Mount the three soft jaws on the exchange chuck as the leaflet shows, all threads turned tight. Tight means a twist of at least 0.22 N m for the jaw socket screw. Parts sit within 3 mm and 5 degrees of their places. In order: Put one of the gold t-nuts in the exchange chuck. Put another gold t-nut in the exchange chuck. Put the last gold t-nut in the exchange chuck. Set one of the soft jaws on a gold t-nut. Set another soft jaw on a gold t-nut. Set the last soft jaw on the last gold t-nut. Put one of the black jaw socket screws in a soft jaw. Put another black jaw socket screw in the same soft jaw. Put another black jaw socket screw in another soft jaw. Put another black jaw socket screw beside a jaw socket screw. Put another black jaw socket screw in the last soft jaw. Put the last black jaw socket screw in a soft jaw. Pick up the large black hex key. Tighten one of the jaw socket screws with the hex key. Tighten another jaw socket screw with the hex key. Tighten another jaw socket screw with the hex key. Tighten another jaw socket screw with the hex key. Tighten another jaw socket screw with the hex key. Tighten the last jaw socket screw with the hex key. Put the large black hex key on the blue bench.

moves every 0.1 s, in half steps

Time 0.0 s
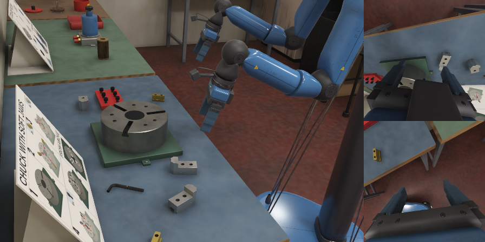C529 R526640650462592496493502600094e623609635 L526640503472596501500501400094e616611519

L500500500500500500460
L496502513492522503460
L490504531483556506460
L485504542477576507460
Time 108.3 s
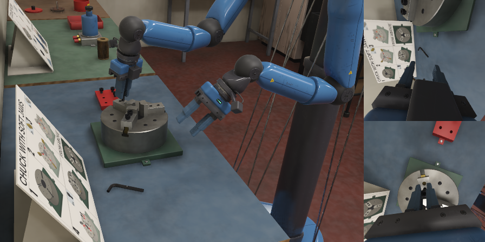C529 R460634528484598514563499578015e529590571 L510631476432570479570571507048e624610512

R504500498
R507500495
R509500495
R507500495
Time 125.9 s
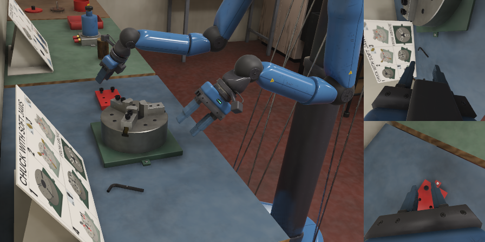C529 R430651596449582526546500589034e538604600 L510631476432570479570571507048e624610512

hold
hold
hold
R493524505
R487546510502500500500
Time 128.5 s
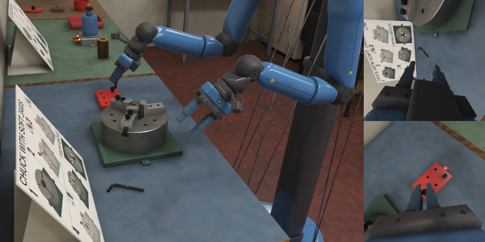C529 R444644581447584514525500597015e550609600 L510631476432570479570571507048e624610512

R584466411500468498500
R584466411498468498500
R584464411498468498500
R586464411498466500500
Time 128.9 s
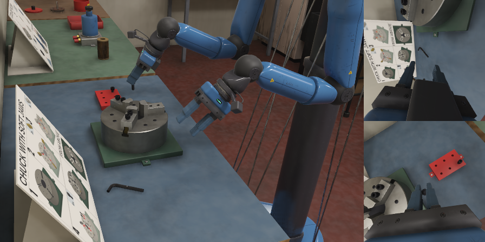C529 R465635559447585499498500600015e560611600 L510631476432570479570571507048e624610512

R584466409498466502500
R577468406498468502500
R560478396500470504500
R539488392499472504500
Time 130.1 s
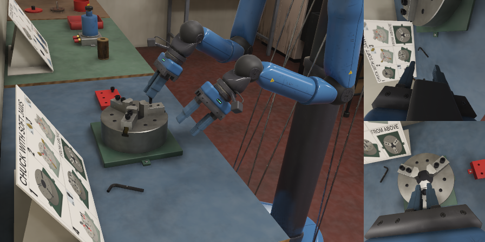C529 R482629522447582479463500593015e560610592 L510631477432570479570571507048e624610512

hold
hold
hold
R500504502
R500510502498500500500
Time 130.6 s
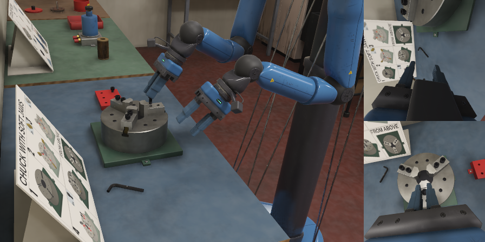C529 R481630522447582479463500593015e560610592 L510631476432570479570571507048e624610512

R500514500
R500512500
hold
hold
hold
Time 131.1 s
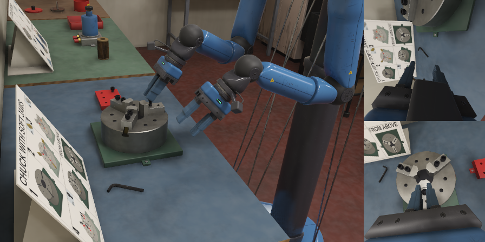C529 R481632522447582479463500593015e561610593 L510631476432570479570571507048e624610512

R500508500
R502516500
R502520502
R500518502
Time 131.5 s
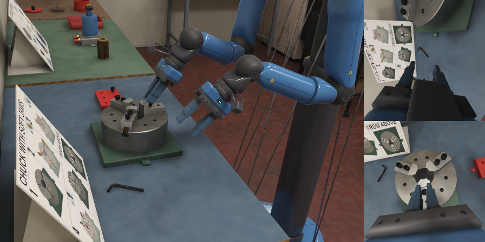C529 R482634522447582479463500593015e562610594 L510631476432570479570571507048e624610512

R500510500
hold
hold
R500500500500500500519
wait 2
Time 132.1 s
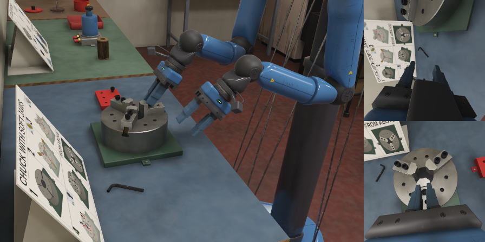C529 R482636523447582479463500593015e562610594 L510631476432570479570571507048e624610512

hold
hold
hold
hold
hold
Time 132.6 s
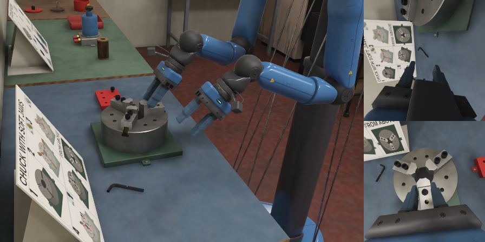C529 R482636523447582479463500593034e562610594 L510631476432570479570571507048e624610512

R498486502
R497462506500502500500
R484462532500508500500
R464488571502518498500
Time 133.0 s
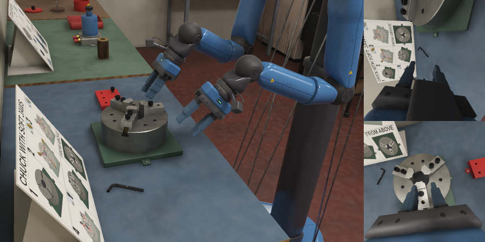C529 R480631526446582480466500594034e561610594 L510631476432570479570571507048e624610512

R451512595501524496500
R446524603500526496500
R444528606500526498500
R446530603502526498500
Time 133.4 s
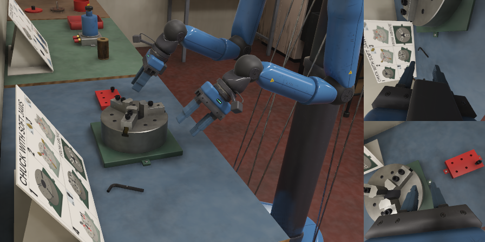C529 R467636551446584492487501599034e561611599 L510631477432570479570571507048e624610512

R448532603502526500500
R448532601502526502500
R446530603502526502500
R446528603502526502500
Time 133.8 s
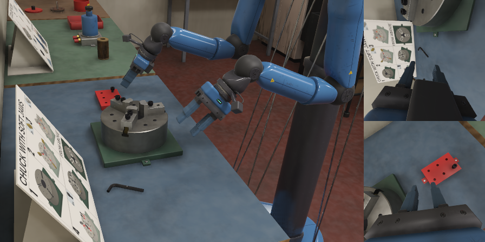C529 R455643573445584504507500600034e559611602 L510631476432570479570571507048e624610512

R446530603500526502500
R446530603500526504500
R449528597500524504500
R458522582502522504500
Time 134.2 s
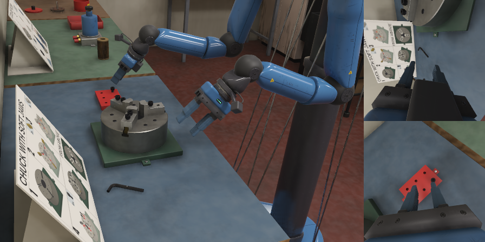C529 R445649593445583512523501597034e554610604 L510631477432570479570571507048e624610512

R471516556502516504500
R485506526
hold
R500498500
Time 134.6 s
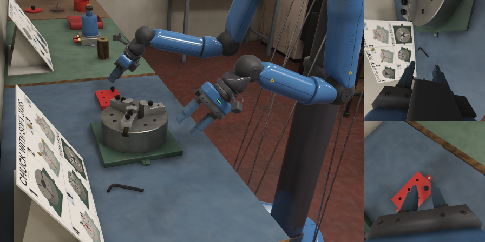C529 R441651601445582517530500595034e551609605 L510631476432570479570571507048e624610512

hold
hold
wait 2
R493522505
R487546508
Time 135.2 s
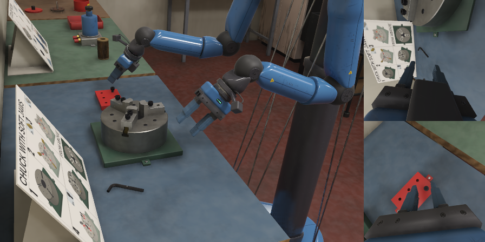C529 R440653601445582517530500595034e551609605 L510631476432570479570571507048e624610512

R487548508
R488536503
R494520501
hold
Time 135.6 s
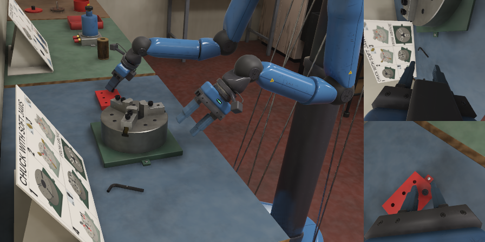C529 R438661602445582517530500595034e549608605 L510631477432570479570571507048e624610512

hold
hold
hold
R500500500500500500466
hold
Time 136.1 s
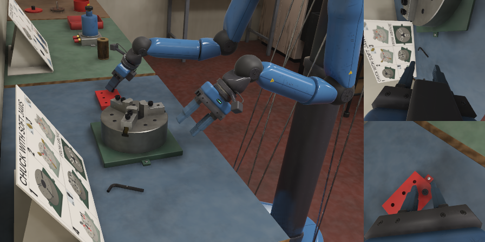C529 R438661602445582517530500595034e549608605 L510631476432570479570571507048e624610512

hold
hold
hold
hold
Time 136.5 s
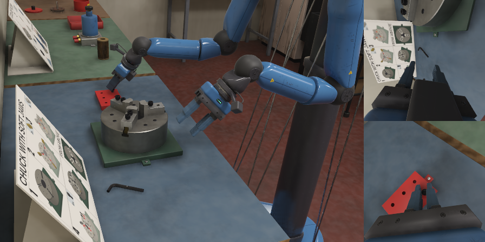C529 R438661602445582517530500595015e549608605 L510631476432570479570571507048e624610512

hold
hold
R500486500
R500462500
R510444485500498498500
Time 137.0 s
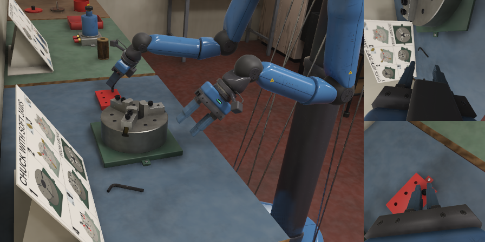C529 R438656602445582517530500596015e549609605 L510631477432570479570571507048e624610512

R529440458500490498500
R544446430500482498500
R554452413500478496500
R561458404500476496500
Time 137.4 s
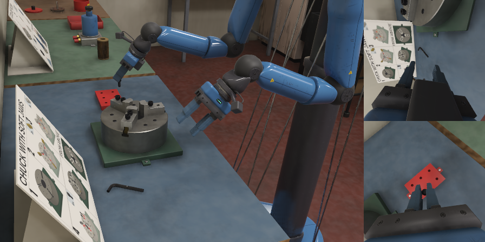C529 R448644586445583509516500599015e555610604 L510631476432570479570571507048e624610512

R562460400500476496500
R562460400500476498500
R562460402498474498500
R562460402498474498500
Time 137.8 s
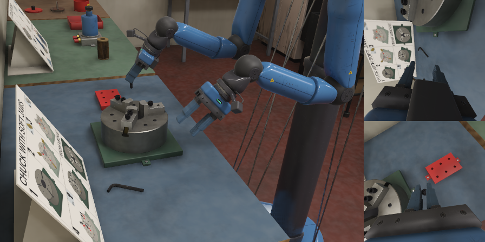C529 R461636567445584500500500600015e560611602 L510631476432570479570571507048e624610512

R561458402500474500500
R562460400500474500500
R562460400498476500500
R562466398498476502500
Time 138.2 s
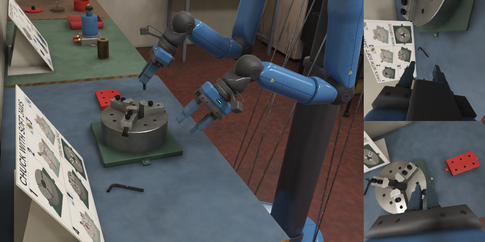C529 R476626542446583488479500598015e562611598 L510631476432570479570571507048e624610512

R562476398498474502500
R554494415498478502500
R535516443498484502500
R520524467
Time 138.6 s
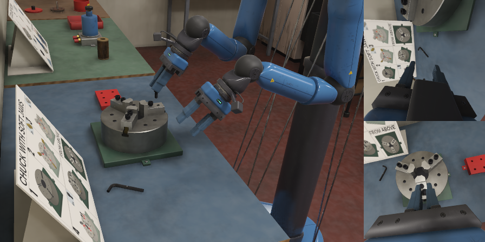C529 R486627526446582480465500594015e563610595 L510631476432570479570571507048e624610512

R510516483498496500500
R505510491
R503504496500498500500
hold
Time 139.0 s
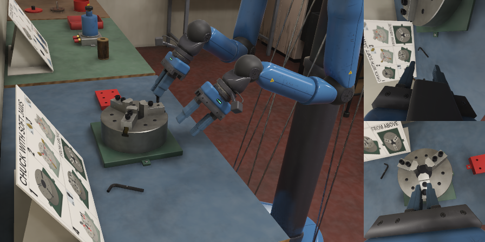C529 R487629525447582479464500593015e564611595 L510631477432570479570571507048e624610512

hold
R500500500
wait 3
R500506502
R500512502
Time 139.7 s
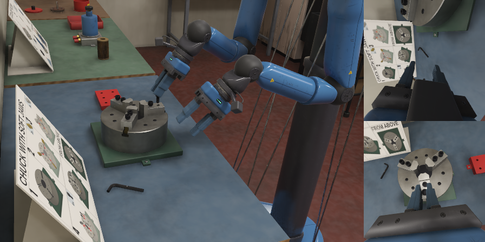C529 R487629525447582479464500593015e564611595 L510631476432570479570571507048e624610512

R500514502
R500512500
R500506500
hold
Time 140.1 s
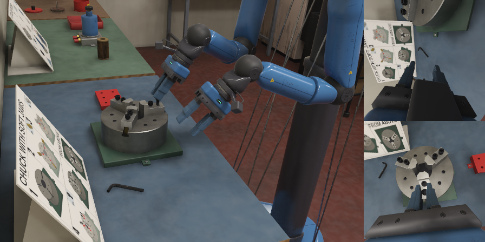C529 R487632525447582479464500593015e565611596 L510631476432570479570571507048e624610512

hold
R500508500
R500516500
R500518500
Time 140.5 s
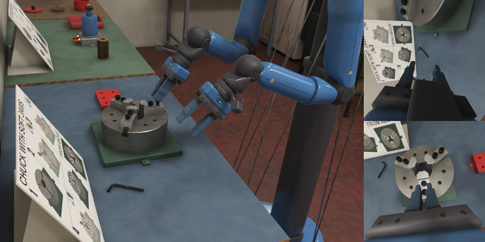C529 R487634525447582479464500593015e565611597 L510631476432570479570571507048e624610512

R500516500
R502510502
hold
R500500500500500502500
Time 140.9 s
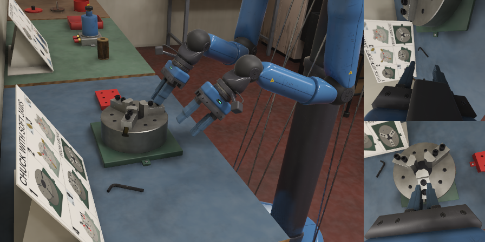C529 R487636525447582479464500593015e566611597 L510631476432570479570571507048e624610512

hold
hold
R500500500500500500513 L500500500500500500482
hold
hold
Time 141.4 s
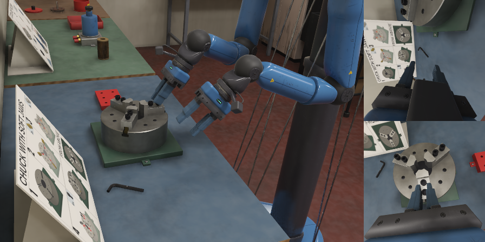C529 R487636525446582479464500593015e566611597 L510631476432570479570571507048e624610512

hold
hold
hold
R500496502 L498500500506496501500
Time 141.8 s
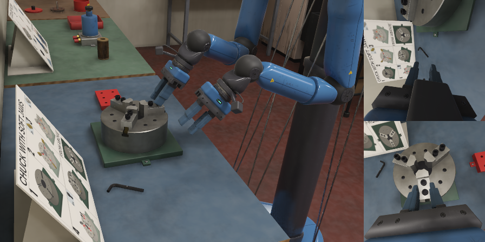C529 R487636525446582479464500593028e566611598 L510631476432570479570571507030e624610512

R498478502 L489506495529476509500
R495462509496502500500 L482514488554454514500
R480470533482508504500 L478518485564444514500
R463486559469514508500 L478518485566442514500
